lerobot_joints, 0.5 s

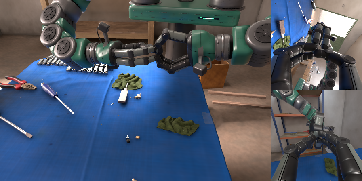R joints -8 29 13 11 82 37 -41, 754 19 883, -4 99 14, 100 4 2, 9, tips 0 -11 147, 12 11 148, -12 19 150. L joints -11 24 18 13 60 32 64, 751 26 881, 4 -98 -18, 23 -17 96, 0, tips 0 2 123, 12 -9 129, -12 -12 130. Camera 1211 144 1088, -77 -29 -57, -33 94 -2
{"right_j1.pos": -8.2, "right_j2.pos": 28.8, "right_j3.pos": 13.2, "right_j4.pos": 10.8, "right_j5.pos": 81.8, "right_j6.pos": 36.7, "right_j7.pos": -41.0, "right_grip.pos": 7, "right_thumb_x.pos": 0.0, "right_thumb_y.pos": -10.7, "right_thumb_z.pos": 147.0, "right_index_x.pos": 11.5, "right_index_y.pos": 11.5, "right_index_z.pos": 148.2, "right_middle_x.pos": -11.5, "right_middle_y.pos": 18.6, "right_middle_z.pos": 150.2, "left_j1.pos": -11.0, "left_j2.pos": 24.1, "left_j3.pos": 18.3, "left_j4.pos": 12.9, "left_j5.pos": 60.1, "left_j6.pos": 31.7, "left_j7.pos": 64.3, "left_grip.pos": 0, "left_thumb_x.pos": 0.0, "left_thumb_y.pos": 2.0, "left_thumb_z.pos": 123.1, "left_index_x.pos": 11.5, "left_index_y.pos": -8.9, "left_index_z.pos": 128.8, "left_middle_x.pos": -11.5, "left_middle_y.pos": -12.4, "left_middle_z.pos": 129.6}

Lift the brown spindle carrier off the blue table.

{"right_j1.pos": -8.1, "right_j2.pos": 28.9, "right_j3.pos": 13.3, "right_j4.pos": 10.8, "right_j5.pos": 81.3, "right_j6.pos": 36.8, "right_j7.pos": -41.1, "right_grip.pos": 33, "right_thumb_x.pos": 0.0, "right_thumb_y.pos": -35.6, "right_thumb_z.pos": 143.1, "right_index_x.pos": 11.5, "right_index_y.pos": 30.7, "right_index_z.pos": 145.8, "right_middle_x.pos": -11.5, "right_middle_y.pos": 28.3, "right_middle_z.pos": 144.0, "left_j1.pos": -10.8, "left_j2.pos": 24.2, "left_j3.pos": 18.3, "left_j4.pos": 12.8, "left_j5.pos": 60.1, "left_j6.pos": 31.8, "left_j7.pos": 64.7, "left_grip.pos": 22, "left_thumb_x.pos": 0.0, "left_thumb_y.pos": 24.2, "left_thumb_z.pos": 129.6, "left_index_x.pos": 11.5, "left_index_y.pos": -24.4, "left_index_z.pos": 130.4, "left_middle_x.pos": -11.5, "left_middle_y.pos": -25.0, "left_middle_z.pos": 130.8}
